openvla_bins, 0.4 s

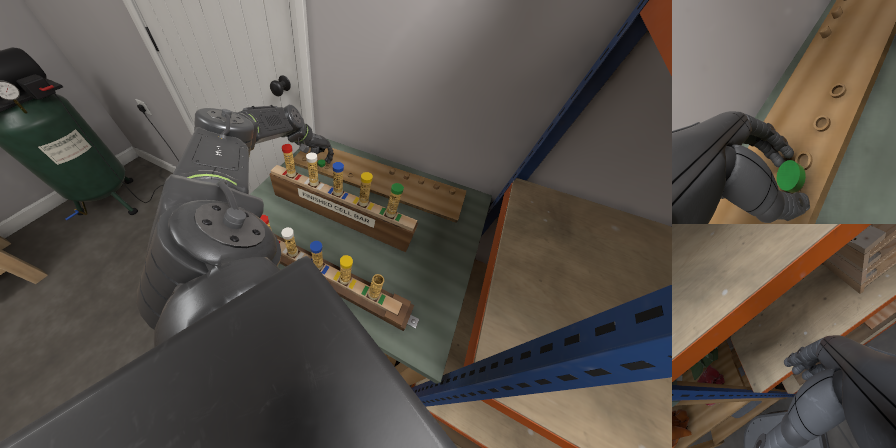R 367 466 261, -63 -20 75, 74 15 66, 81, tips 13 -10 103, 18 89 104, 3 90 105, -11 90 102, -24 88 86. L -49 -212 871, 0 61 79, -83 44 -34, 36, tips 12 -15 105, 20 -64 105, 5 -63 106, -8 -34 55, -18 -33 50. Base. Head 53 53. Camera 595, 0 -61 -80

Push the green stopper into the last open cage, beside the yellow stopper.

128 128 128 128 128 128 255 128 128 128 128 128 128 128 128 128 128 128 128 128 128 128 128 128 128 128 128 128 65 128 123 128 128 133 128 128 133 128 128 128 128 128 128 128 128 128 128 128 128
